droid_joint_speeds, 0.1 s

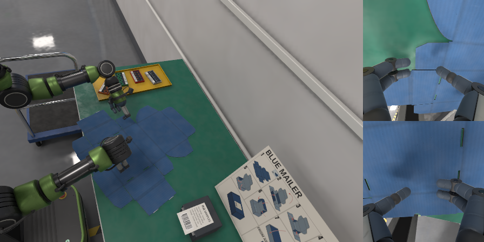R joints -14 1 99 41 -96 87, 465 -52 37, 13 5 -99, 34 -94 0, 46, tips 0 -32 130, 12 31 131, -12 31 131. L joints 8 7 90 46 -87 103, 540 192 33, 4 -12 -99, 33 -93 12, 46, tips 0 32 130, 12 -31 131, -12 -31 131. Torso joints 646. Base. Camera 403 -536 913, 36 53 -76, 91 -38 16

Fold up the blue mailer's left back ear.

[0.01, -0.01, -0.18, 0.00, 0.14, -0.13, 0.63, 0.000, 0.000, 0.000, 0.000, 0.000, 0.000, 0.000, 0.000, 0.000, -0.03, 0.00, -0.12, 0.00, 0.13, -0.03, 0.63, 0.000, 0.000, 0.000, 0.000, 0.000, 0.000, 0.000, 0.000, 0.000, 0.001, 0.000, 0.000, 0.00]
